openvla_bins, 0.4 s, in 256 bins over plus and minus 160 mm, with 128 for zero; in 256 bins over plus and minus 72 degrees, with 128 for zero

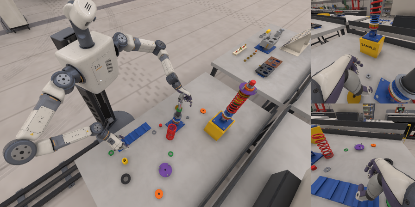R -193 253 945, 45 24 86, 58 66 -48, 26, tips 16 18 106, 16 76 107, 6 44 75, -10 40 66, -22 39 59. L 222 11 1079, -1 95 31, -100 0 -3, 48, tips 15 -4 124, 15 -90 126, 6 -44 74, -10 -40 66, -21 -39 59. Base. Camera 987, 3 -60 -80

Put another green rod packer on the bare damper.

66 166 130 128 128 128 68 128 128 128 128 128 128 128 128 128 128 128 128 128 128 128 128 128 128 128 128 128 130 128 128 128 128 128 128 128 128 128 128 128 128 128 128 128 128 128 128
